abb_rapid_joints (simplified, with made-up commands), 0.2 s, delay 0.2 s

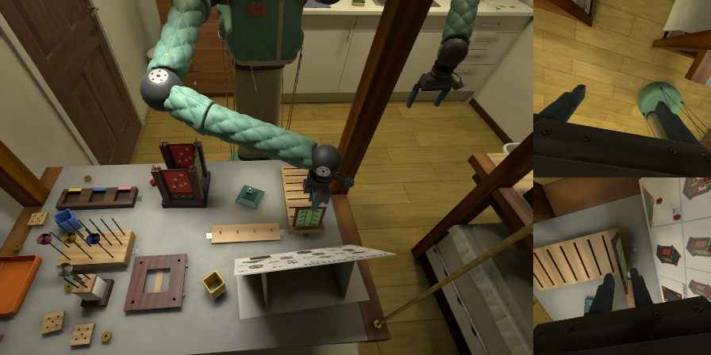R joints 79 16 -94 81 -100 81 -21, 832 81 176, 0 0 -100, 100 -6 0, 26. L joints 17 108 -39 127 91 -62 28, 479 598 284, 0 0 -100, 0 -100 0, 110. Torso joints 830. Base. Camera 1317 -160 937, -62 10 -78, 12 99 3
T_ROB_R: MoveAbsJ [78.8,16.4,-94.1,81.3,-100.0,80.9,-20.7], v10, fine, tool0;
T_ROB_R: g_MoveTo 25.9;
T_ROB_L: MoveAbsJ [16.6,108.0,-38.9,126.5,91.3,-62.5,27.8], v10, fine, tool0;
T_ROB_L: g_MoveTo 110.0;
Set_torso [829.9];
Set_base [0.0,0.0,0.0];

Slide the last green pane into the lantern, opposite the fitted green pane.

T_ROB_R: MoveAbsJ [77.7,15.9,-94.7,80.2,-100.9,79.7,-21.1], v100, fine, tool0;
T_ROB_L: MoveAbsJ [16.6,107.9,-38.9,126.3,91.4,-62.5,27.6], v10, fine, tool0;
